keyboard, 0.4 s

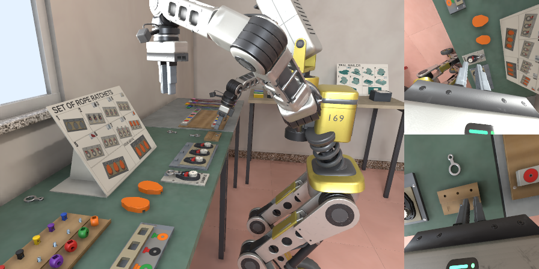R 73 378 1281, -36 93 7, 21 1 98, 10. L -90 112 730, 0 100 0, -73 0 69, 18. Base. Camera 425, 0 31 95, 100 0 0

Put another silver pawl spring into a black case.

R> f4 w1
